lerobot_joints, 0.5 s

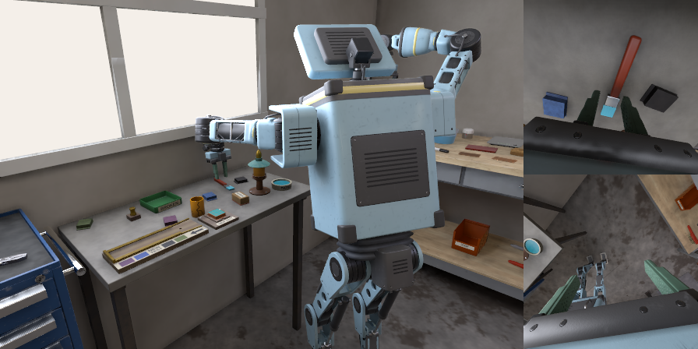R joints 3 138 34 101 138 -91 33, 398 -312 416, 0 0 -100, 0 -100 0, 110. L joints 105 46 -102 63 -80 82 -142, 557 403 56, -13 -6 -99, 38 -93 0, 37. Torso joints 472. Base. Camera -920 588 584, 91 -24 -34, -26 -97 -3
{"right_j1.pos": 3.0, "right_j2.pos": 138.3, "right_j3.pos": 34.3, "right_j4.pos": 100.9, "right_j5.pos": 137.6, "right_j6.pos": -90.7, "right_j7.pos": 32.7, "right_grip.pos": 100, "left_j1.pos": 104.5, "left_j2.pos": 46.4, "left_j3.pos": -102.0, "left_j4.pos": 63.5, "left_j5.pos": -80.3, "left_j6.pos": 82.3, "left_j7.pos": -142.2, "left_grip.pos": 33, "t1.pos": 472.3, "forward.pos": 0.0, "left.pos": 0.0, "turn_left.pos": 0.0}

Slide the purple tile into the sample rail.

{"right_j1.pos": 3.0, "right_j2.pos": 138.3, "right_j3.pos": 34.4, "right_j4.pos": 101.0, "right_j5.pos": 137.6, "right_j6.pos": -90.7, "right_j7.pos": 32.8, "right_grip.pos": 100, "left_j1.pos": 110.1, "left_j2.pos": 65.6, "left_j3.pos": -101.2, "left_j4.pos": 83.7, "left_j5.pos": -82.3, "left_j6.pos": 84.1, "left_j7.pos": -120.7, "left_grip.pos": 62, "t1.pos": 472.3, "forward.pos": 0.0, "left.pos": 0.0, "turn_left.pos": 0.0}
